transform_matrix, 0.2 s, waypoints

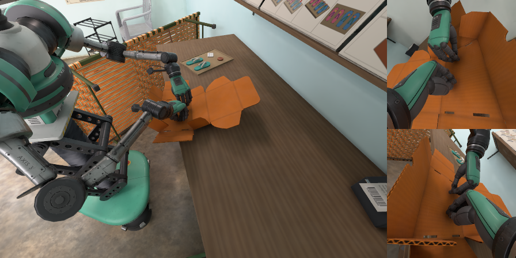R 493 -60 817, 20 7 -98, 46 87 16, 0, tips 13 47 122, 21 49 125, 3 49 124, -12 51 122, -28 53 109. L 520 31 817, 5 -10 -99, -19 97 -11, 0, tips 14 -54 119, 22 -54 125, 5 -42 119, -13 -55 121, -27 -57 109. Base. Camera 476 -617 1369, 10 65 -75, 98 -20 -4
right matrix: -0.864 0.463 0.198 0.493 0.484 0.872 0.074 -0.060 -0.139 0.160 -0.977 0.817; gripper: 0.000; thumb: 0.013 0.047 0.122; index: 0.021 0.049 0.125; middle: 0.003 0.049 0.124; ring: -0.012 0.051 0.122; little: -0.028 0.053 0.109
left matrix: -0.980 -0.194 0.048 0.520 -0.198 0.975 -0.103 0.031 -0.027 -0.110 -0.994 0.817; gripper: 0.000; thumb: 0.014 -0.054 0.119; index: 0.022 -0.054 0.125; middle: 0.005 -0.042 0.119; ring: -0.013 -0.055 0.121; little: -0.027 -0.057 0.109
base: 0.000 0.000 0.000

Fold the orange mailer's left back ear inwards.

right matrix: -0.897 0.402 0.183 0.502 0.420 0.905 0.071 -0.065 -0.137 0.140 -0.981 0.806; thumb: 0.021 0.079 0.102; index: 0.019 0.029 0.114; middle: 0.005 0.039 0.119; little: -0.027 0.053 0.110
left matrix: -0.961 -0.270 0.056 0.521 -0.275 0.957 -0.099 0.030 -0.027 -0.110 -0.994 0.813; thumb: 0.015 -0.040 0.124; index: 0.021 -0.055 0.126; middle: 0.004 -0.054 0.125; ring: -0.013 -0.054 0.121
